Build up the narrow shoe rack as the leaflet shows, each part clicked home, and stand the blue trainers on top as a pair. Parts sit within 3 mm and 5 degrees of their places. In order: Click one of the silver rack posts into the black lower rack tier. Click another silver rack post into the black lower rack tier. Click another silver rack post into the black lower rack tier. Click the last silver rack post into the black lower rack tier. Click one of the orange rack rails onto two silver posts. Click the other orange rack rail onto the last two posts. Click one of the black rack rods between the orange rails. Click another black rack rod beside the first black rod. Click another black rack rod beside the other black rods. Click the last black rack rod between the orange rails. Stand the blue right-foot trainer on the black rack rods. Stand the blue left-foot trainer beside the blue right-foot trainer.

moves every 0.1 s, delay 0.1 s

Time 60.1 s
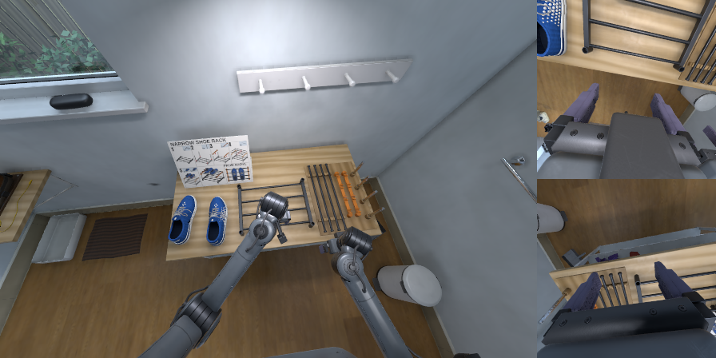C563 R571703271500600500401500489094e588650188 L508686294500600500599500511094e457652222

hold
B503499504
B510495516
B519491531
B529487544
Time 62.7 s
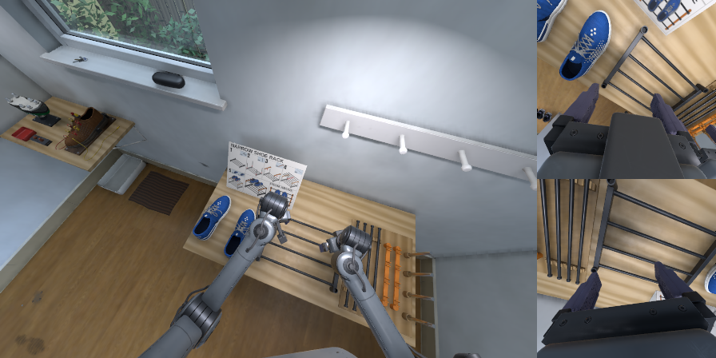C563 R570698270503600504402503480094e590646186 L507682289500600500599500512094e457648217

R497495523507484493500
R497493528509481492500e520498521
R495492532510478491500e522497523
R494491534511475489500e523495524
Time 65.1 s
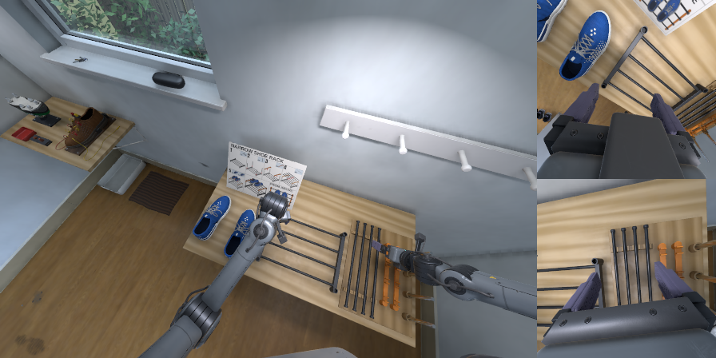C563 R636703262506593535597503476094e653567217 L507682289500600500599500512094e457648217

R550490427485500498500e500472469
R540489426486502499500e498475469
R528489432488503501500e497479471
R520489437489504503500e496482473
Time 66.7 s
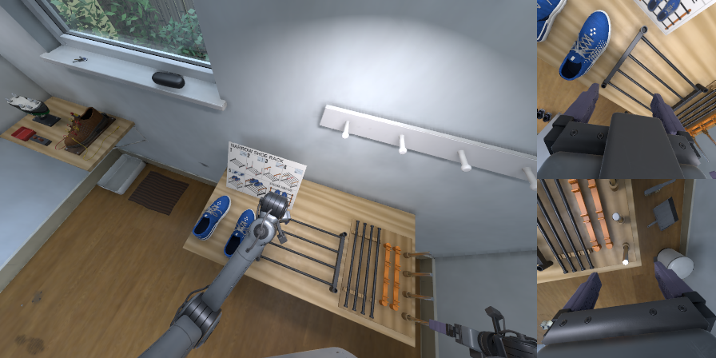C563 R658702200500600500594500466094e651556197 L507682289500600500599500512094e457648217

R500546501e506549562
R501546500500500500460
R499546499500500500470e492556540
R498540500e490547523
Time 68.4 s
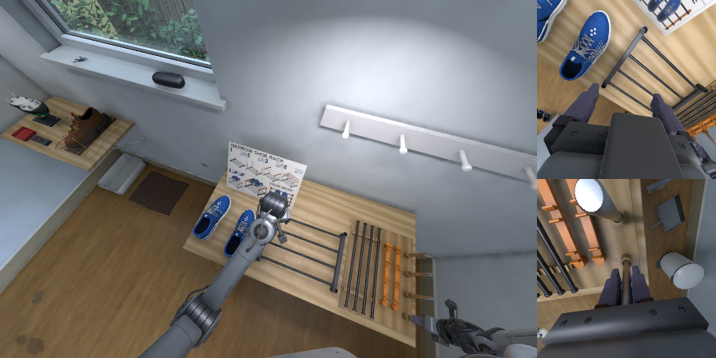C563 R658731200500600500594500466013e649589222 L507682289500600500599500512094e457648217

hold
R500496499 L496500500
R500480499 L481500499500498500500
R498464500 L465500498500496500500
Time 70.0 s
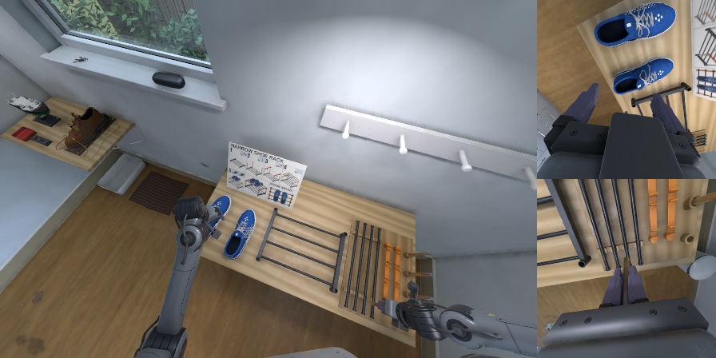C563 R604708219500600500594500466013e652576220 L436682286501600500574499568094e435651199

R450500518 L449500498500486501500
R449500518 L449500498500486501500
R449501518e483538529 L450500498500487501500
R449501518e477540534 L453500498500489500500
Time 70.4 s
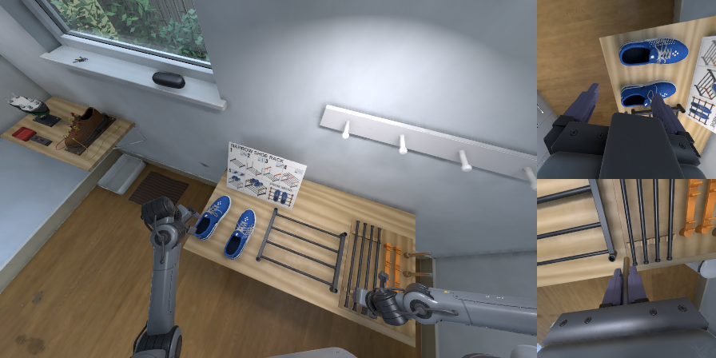C563 R585709225500600500594500466013e646592231 L416682285500600500560500580094e432650200

R449500518e471541536 L461500498500493500500
R450500518e465541536 L473500499
R450501517e458541536 L486500499500499501500
R450501518e452538535
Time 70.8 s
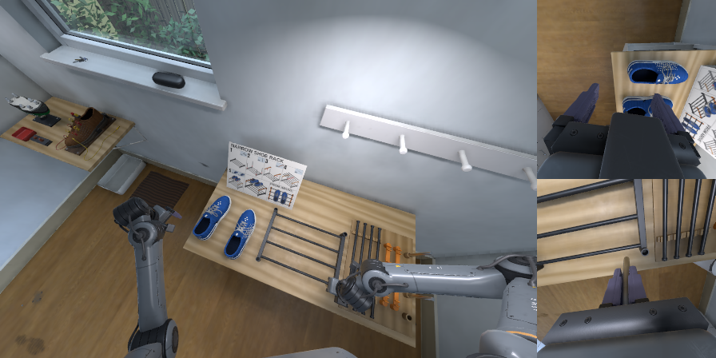C563 R562709233500600500594500467013e631610246 L401682284500600500552500585094e430650202

R450501517e448532534
R450501517e445526533
R450501517e445521529
R450500518e444511530
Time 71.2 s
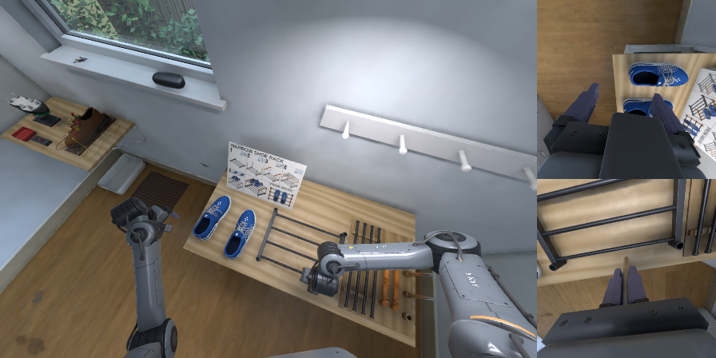C563 R539709241500600500594500467013e607622260 L401683284500600500552500585094e430650202

R449500518e441499535
R449500518e439489536
R449500518e440485531
R450500517e446490519
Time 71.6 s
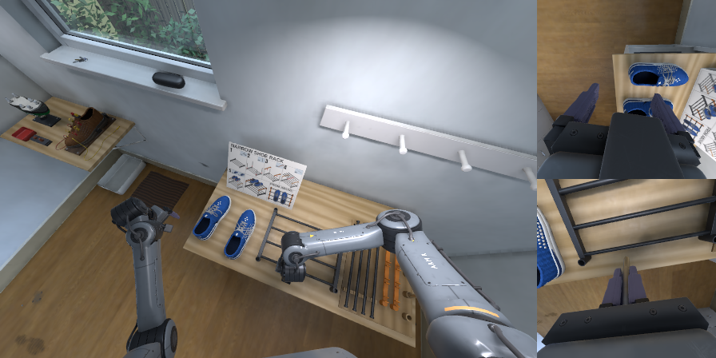C563 R516709249500600500594500466013e579619275 L401682284500600500552500585094e430650202

R451500517e450490512
R454500516e453488508
R462500514e464492503
R472500509e476498499
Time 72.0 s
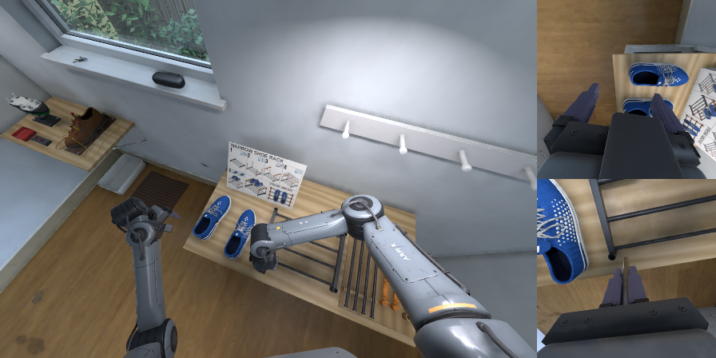C563 R494710257501600500594499466013e559615278 L401682284500600500552500585094e430650202

R486500504e488499499
hold
R501500501
hold
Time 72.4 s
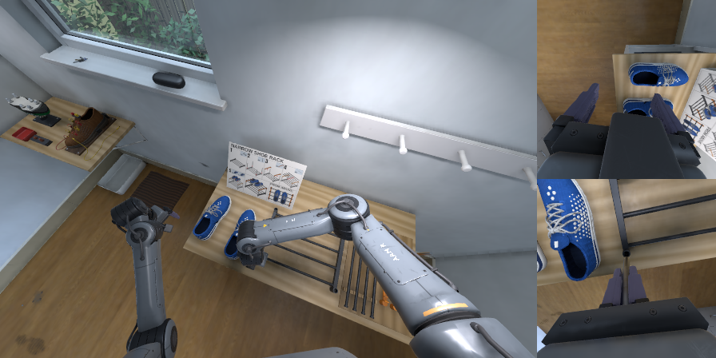C563 R490710258500600500594500466013e556615278 L401682284500600500552500585094e430650202

R500502500
R501512500
R501521500
R500521500
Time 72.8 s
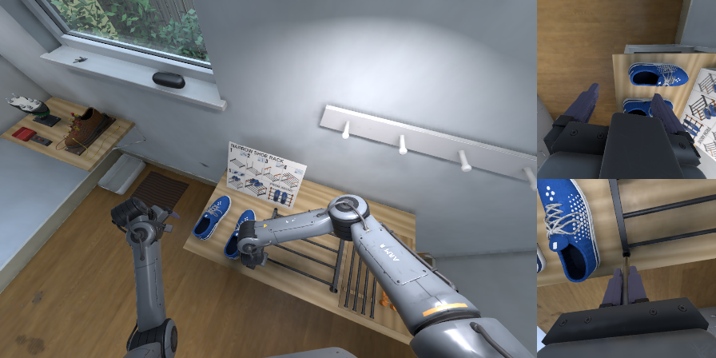C563 R490713258501600500594499466013e556617276 L401682284500600500552500585094e430650202

R500517500
R500514500
R500514500
R500515500
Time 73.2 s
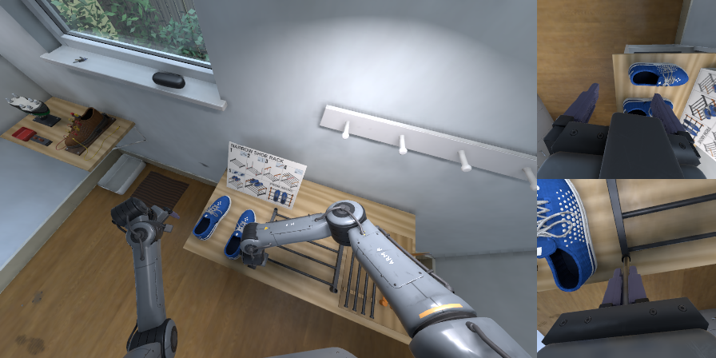C563 R490721258500600500594500466013e555619274 L401682284500600500552500585094e430650202

R500516500
R501513500
R501512500
hold
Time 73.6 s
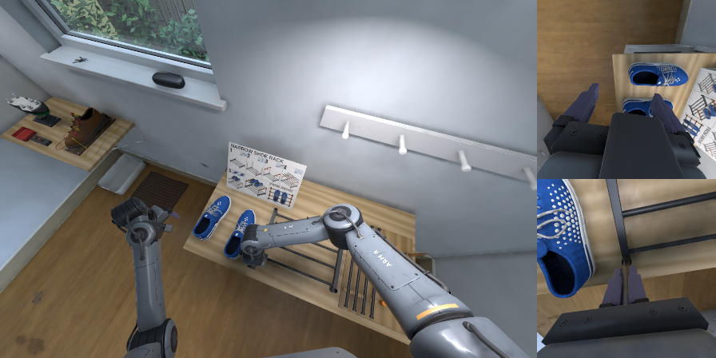C563 R490725258501600500594499467013e554621273 L401683284500600500552500585094e430650202

R501511500
R501504500
R501498500
R501497500
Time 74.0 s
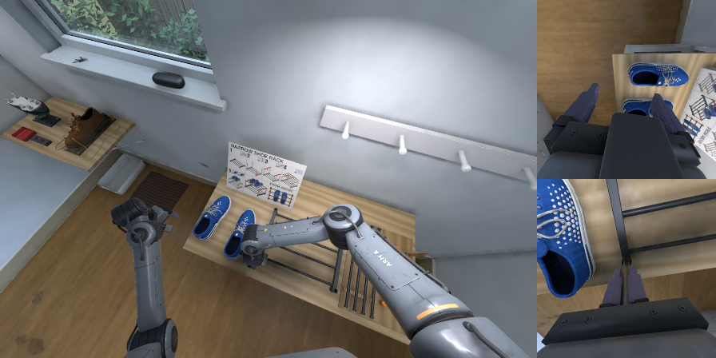C563 R490725258500600500594500467013e555621273 L401683283500600500552500585094e430650202

R500497501500500500500 L500499501
R500498500
hold
R500499500500500500527
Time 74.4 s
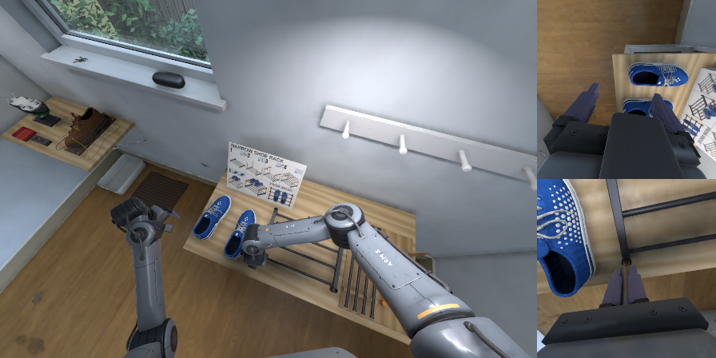C563 R490724258500600500594500466013e555620273 L401682284500600500552500585094e430650202

R500499500
hold
hold
hold
hold
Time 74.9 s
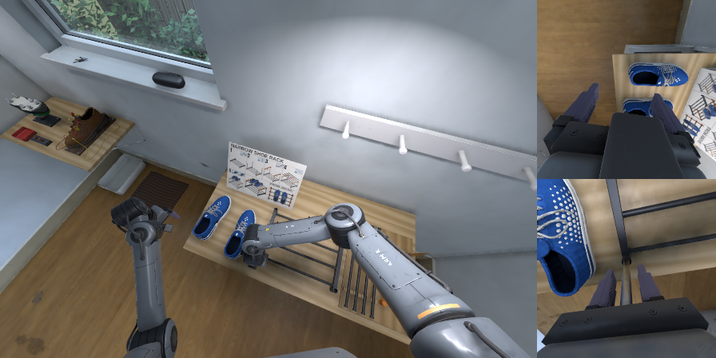C563 R490724258500600500594500466040e555620273 L401682284500600500552500585094e430650202

R500496500
R500481500
R501465500
R502455501e504479516
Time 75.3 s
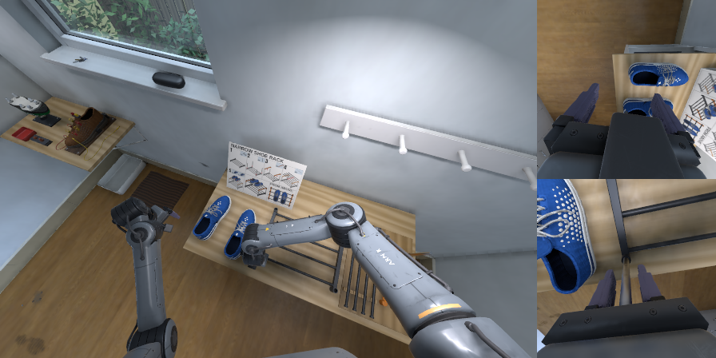C563 R490718258500600500594500466040e557617276 L401682284500600500552500585094e430650202

R508454499e501468522
R523463495e510463524
R539475492e521466520
R548488490e531475514
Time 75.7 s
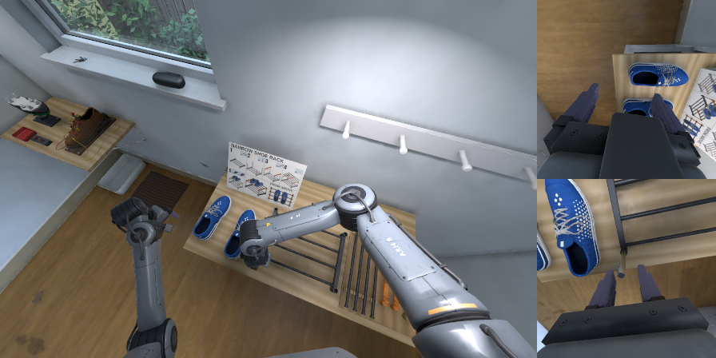C563 R500699256499600501594501466040e562603285 L401682284500600500552500585094e430650202

R551496489e539487506
R551500488
R551501488e550501493
R551501489e552501489
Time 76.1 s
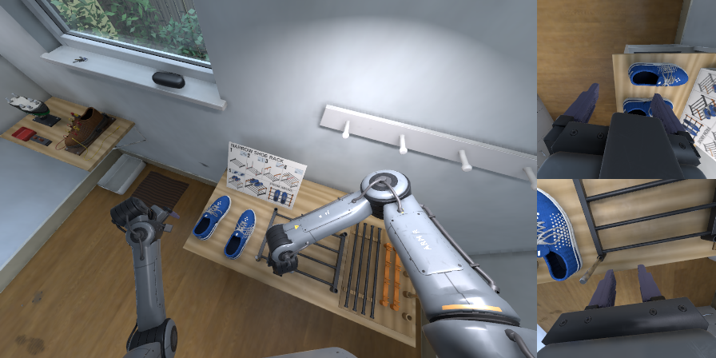C563 R520698252499600500594501466040e582599286 L401682284500600500552500585094e430650202

R551500489
R551500489
R551501489
R551501488
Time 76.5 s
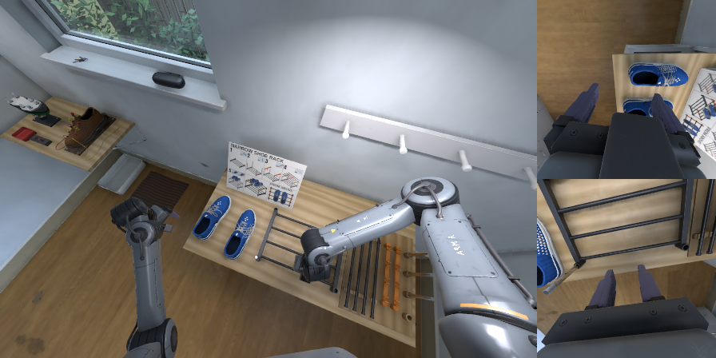C563 R542698247500600500594500466040e606597278 L401682284500600500552500585094e430650202

R551501488e563490459
R550501489e565491445
R551502489e561485438
R552502489e552477436
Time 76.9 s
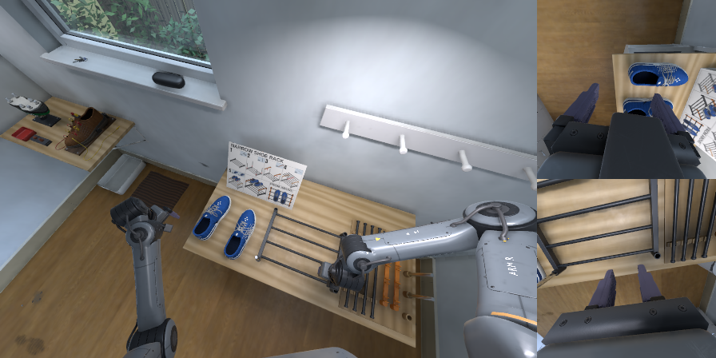C563 R568698241500600500594500466040e634591256 L401682284500600500552500585094e430650202

R552502490
R551502489
R551502489
R551502489500500500500
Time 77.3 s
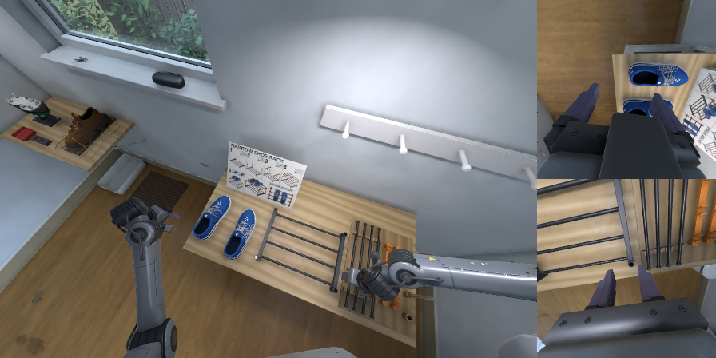C563 R588699237500600500594500466040e649579230 L401682284500600500552500585094e430650202

R551502489
R551502489
R551503489
R550503489
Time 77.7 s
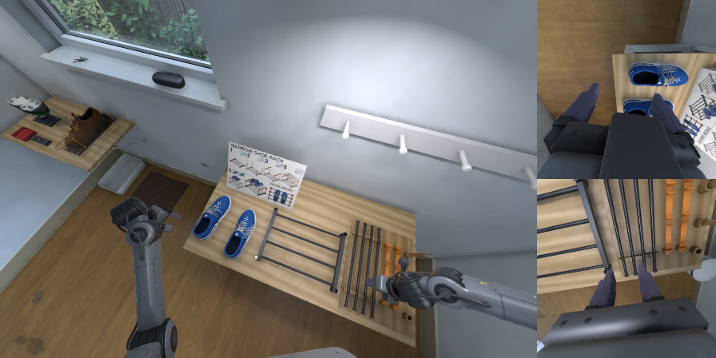C563 R614700232500600500594500466040e653568212 L401682284500600500552500585094e430650202

R550503489
R551503489
R551503489
R551503489
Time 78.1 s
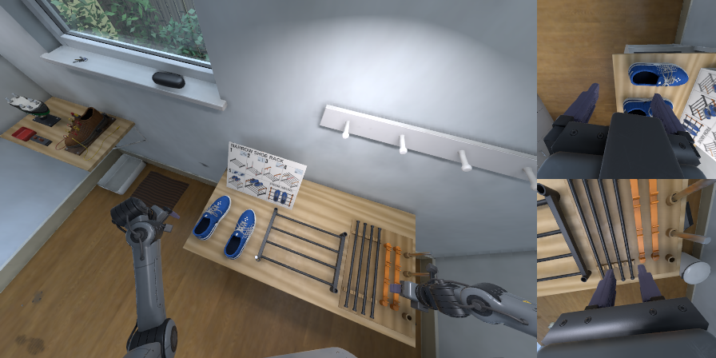C563 R636702227500600500594500466040e653561205 L401682284500600500552500585094e430650202

R550503489
R549503489
R546503490
R538503492
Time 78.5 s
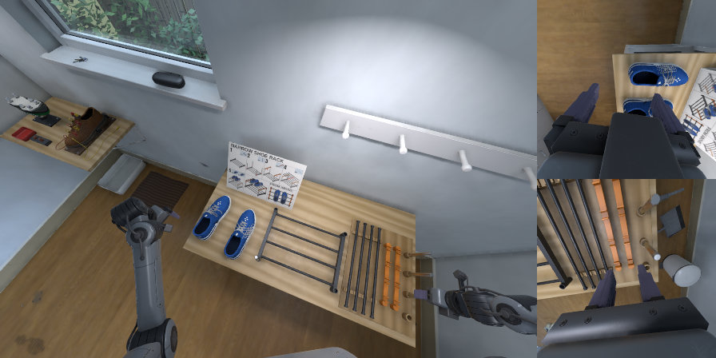C563 R656703223500600500594500466040e653560204 L401682284500600500552500585094e430650202

R527502494
R514501497e500502498
hold
hold
